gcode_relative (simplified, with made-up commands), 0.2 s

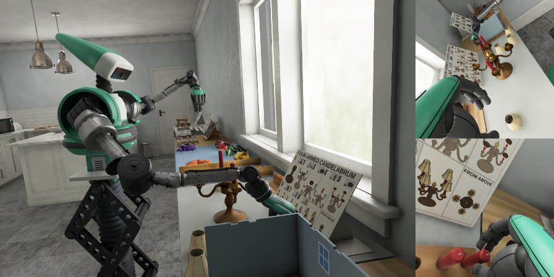R 626 -366 98, -1 0 -100, 97 -26 -1, 23, tips 15 27 124, 24 64 125, 6 66 125, -10 40 66, -22 39 60. L 381 422 465, 0 0 -100, -28 96 0, 41, tips 15 -19 124, 24 -75 126, 6 -75 125, -10 -40 66, -21 -39 60. Base. Camera 396 -1133 538, 2 99 -16, 100 -3 -8

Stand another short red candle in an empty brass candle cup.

T1 G91 G1 X0.0 Y0.0 Z0.0 A0.0 B0.0 C0.0 S9.9
T1 M100 (thumb) 0.0 1.0 0.1
T1 M100 (middle) 0.0 -2.8 0.0
T2 G91 G1 X0.0 Y0.0 Z0.0 A0.0 B0.0 C0.0 S41.6
